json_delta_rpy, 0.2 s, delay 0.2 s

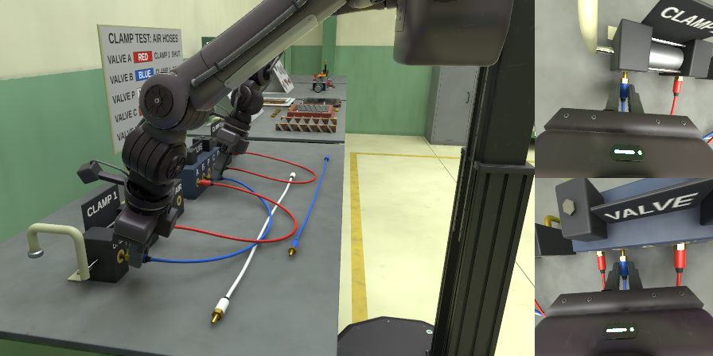R 559 45 47, 35 25 -90, 1 -97 -26, 14. L 558 465 47, 34 -24 -91, 0 -97 26, 14. Base. Camera 241 1004 382, 18 -93 -32, -98 -19 0

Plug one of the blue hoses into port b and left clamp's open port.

{"right": {"position": {"x": 5.3, "y": -0.2, "z": -0.5}, "grip": 0.00}, "left": {"position": {"x": 5.6, "y": -0.4, "z": 0.0}, "grip": 0.00}, "base": {"forward": -0.3, "left": -0.1, "turn_left": 0.0}}
